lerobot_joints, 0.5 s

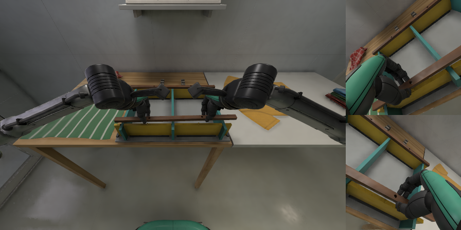R joints 74 52 -56 132 46 -92 67, 490 -124 895, 4 5 -100, 100 0 4, 12, tips 15 32 124, 23 60 125, 6 60 125, -10 43 56, -22 42 51. L joints 78 48 -61 130 46 -94 69, 488 101 892, 3 -4 -100, -100 1 -3, 12, tips 14 -29 125, 22 -57 126, 5 -56 125, -10 -43 56, -22 -42 51. Torso joints 158. Base. Head 0 31. Camera 194 0 1199, 70 0 -71, 0 -100 0
{"right_j1.pos": 74.0, "right_j2.pos": 52.3, "right_j3.pos": -55.7, "right_j4.pos": 131.9, "right_j5.pos": 46.3, "right_j6.pos": -92.5, "right_j7.pos": 67.1, "right_grip.pos": 13, "right_thumb_x.pos": 15.3, "right_thumb_y.pos": 32.3, "right_thumb_z.pos": 124.2, "right_index_x.pos": 23.5, "right_index_y.pos": 59.6, "right_index_z.pos": 124.9, "right_middle_x.pos": 6.5, "right_middle_y.pos": 59.8, "right_middle_z.pos": 124.8, "right_ring_x.pos": -10.1, "right_ring_y.pos": 43.3, "right_ring_z.pos": 55.5, "right_little_x.pos": -21.9, "right_little_y.pos": 41.9, "right_little_z.pos": 51.0, "left_j1.pos": 78.0, "left_j2.pos": 48.2, "left_j3.pos": -60.6, "left_j4.pos": 130.4, "left_j5.pos": 45.9, "left_j6.pos": -94.3, "left_j7.pos": 69.4, "left_grip.pos": 13, "left_thumb_x.pos": 13.7, "left_thumb_y.pos": -29.2, "left_thumb_z.pos": 124.7, "left_index_x.pos": 22.0, "left_index_y.pos": -56.5, "left_index_z.pos": 125.6, "left_middle_x.pos": 5.1, "left_middle_y.pos": -56.1, "left_middle_z.pos": 125.4, "left_ring_x.pos": -10.0, "left_ring_y.pos": -43.2, "left_ring_z.pos": 56.0, "left_little_x.pos": -22.0, "left_little_y.pos": -41.6, "left_little_z.pos": 50.6, "t1.pos": 157.7, "forward.pos": 0.0, "left.pos": 0.0, "turn_left.pos": 0.0, "pan.pos": 0.1, "tilt.pos": 31.5}

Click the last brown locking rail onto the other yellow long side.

{"right_j1.pos": 73.9, "right_j2.pos": 51.2, "right_j3.pos": -56.0, "right_j4.pos": 133.9, "right_j5.pos": 45.9, "right_j6.pos": -94.3, "right_j7.pos": 68.7, "right_grip.pos": 0, "right_thumb_x.pos": 17.1, "right_thumb_y.pos": 56.4, "right_thumb_z.pos": 115.1, "right_index_x.pos": 21.9, "right_index_y.pos": 49.0, "right_index_z.pos": 121.3, "right_middle_x.pos": 5.4, "right_middle_y.pos": 45.9, "right_middle_z.pos": 117.9, "right_ring_x.pos": -10.3, "right_ring_y.pos": 43.6, "right_ring_z.pos": 55.3, "right_little_x.pos": -21.5, "right_little_y.pos": 41.9, "right_little_z.pos": 51.0, "left_j1.pos": 76.9, "left_j2.pos": 51.1, "left_j3.pos": -59.4, "left_j4.pos": 133.9, "left_j5.pos": 46.6, "left_j6.pos": -94.7, "left_j7.pos": 70.5, "left_grip.pos": 0, "left_thumb_x.pos": 14.0, "left_thumb_y.pos": -57.3, "left_thumb_z.pos": 114.6, "left_index_x.pos": 21.1, "left_index_y.pos": -42.5, "left_index_z.pos": 120.2, "left_middle_x.pos": 5.0, "left_middle_y.pos": -43.2, "left_middle_z.pos": 118.6, "left_ring_x.pos": -10.1, "left_ring_y.pos": -43.0, "left_ring_z.pos": 55.8, "left_little_x.pos": -21.6, "left_little_y.pos": -41.6, "left_little_z.pos": 50.6, "t1.pos": 157.8, "forward.pos": 0.0, "left.pos": 0.0, "turn_left.pos": 0.0, "pan.pos": 0.0, "tilt.pos": 31.3}
